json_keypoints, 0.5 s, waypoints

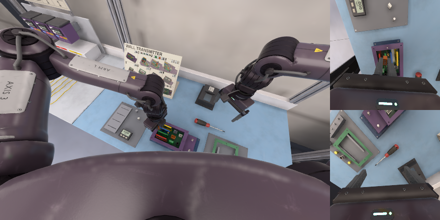R 385 -289 233, 0 0 -100, 87 50 0, 110. L 333 40 152, 0 0 -100, 80 -59 0, 11. Base. Head 0 60. Camera 122 -1 692, 49 0 -87, 0 -100 0
{"right": {"points": [385.4, -288.6, 353.0, 328.7, -321.2, 233.2, 441.6, -256.6, 232.8]}, "left": {"points": [332.3, 40.0, 271.8, 344.9, 31.0, 151.8, 320.2, 49.3, 151.7]}, "base": [0.0, 0.0, 0.000], "head": [0.001, 1.051]}

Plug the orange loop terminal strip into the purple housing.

{"right": {"points": [385.4, -288.6, 353.2, 328.7, -321.1, 233.4, 441.6, -256.5, 233.1]}, "left": {"points": [306.2, -49.4, 257.4, 315.3, -53.7, 137.4, 297.1, -45.3, 137.4]}, "base": [-0.3, -0.1, 0.000]}
